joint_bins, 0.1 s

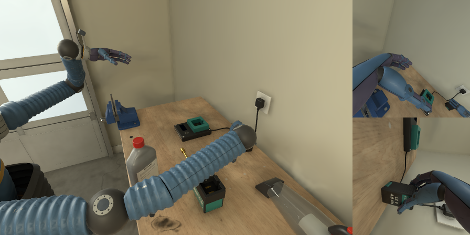R joints 96 19 -72 34 121 -51 -113, 1163 -174 72, 75 15 -64, -11 99 11, 55, tips 14 5 145, 22 76 142, 6 75 142, -11 74 138. L joints 95 52 -44 126 45 -99 138, 700 240 390, 77 -52 -36, -52 -85 10, 116, tips 15 27 139, 23 -111 142, 6 -111 142, -11 -111 137. Torso joints 228. Camera 640 -741 636, 26 81 -53, 94 -34 -5

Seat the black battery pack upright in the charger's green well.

128 128 128 128 128 128 128 88 128 128 128 128 128 128 128 128 128 128 128 128 128 128 128 128 128 128 128 255 128 128 128 128 128 128 128 128 128 128 128 128 128
